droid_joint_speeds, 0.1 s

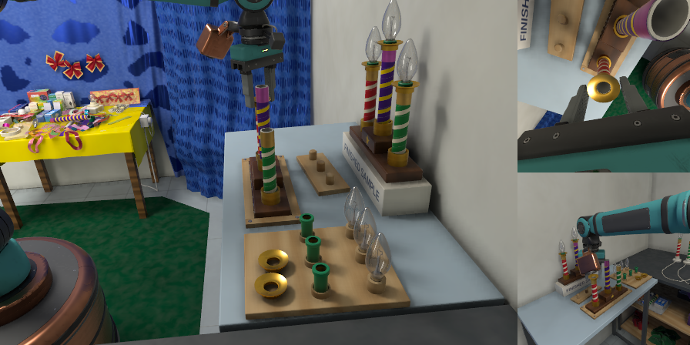R joints 2 14 84 0 81 -129, 805 -35 179, 0 0 -100, -80 -60 0, 50. Camera 739 -896 430, 5 89 -45, 99 -9 -6

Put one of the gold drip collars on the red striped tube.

[0.00, 0.00, 0.00, 0.00, 0.00, 0.00, 0.43]
